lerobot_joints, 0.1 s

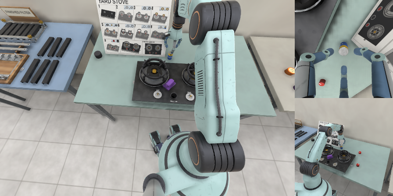R joints 15 46 60 3 65 3, 599 -166 101, -1 0 -100, 95 -32 -1, 59, tips 0 -38 146, 33 19 146, -32 19 146. Torso joints 220. Base. Head -17 66. Camera 33 192 664, 39 -12 -91, -30 -96 0
{"j1.pos": 15.1, "j2.pos": 45.5, "j3.pos": 60.1, "j4.pos": 2.6, "j5.pos": 65.3, "j6.pos": 2.9, "grip.pos": 42, "thumb_x.pos": 0.0, "thumb_y.pos": -37.6, "thumb_z.pos": 146.1, "index_x.pos": 32.7, "index_y.pos": 18.5, "index_z.pos": 146.2, "middle_x.pos": -32.3, "middle_y.pos": 19.0, "middle_z.pos": 146.4, "t1.pos": 219.9, "forward.pos": 0.0, "left.pos": 0.0, "turn_left.pos": 0.0, "pan.pos": -17.2, "tilt.pos": 65.8}

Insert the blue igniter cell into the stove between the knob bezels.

{"j1.pos": 15.0, "j2.pos": 46.5, "j3.pos": 60.9, "j4.pos": 2.6, "j5.pos": 63.0, "j6.pos": 2.9, "grip.pos": 42, "thumb_x.pos": 0.0, "thumb_y.pos": -37.0, "thumb_z.pos": 146.2, "index_x.pos": 32.6, "index_y.pos": 18.7, "index_z.pos": 146.1, "middle_x.pos": -32.5, "middle_y.pos": 19.2, "middle_z.pos": 146.3, "t1.pos": 220.0, "forward.pos": 0.2, "left.pos": -0.1, "turn_left.pos": 0.0, "pan.pos": -17.3, "tilt.pos": 65.7}
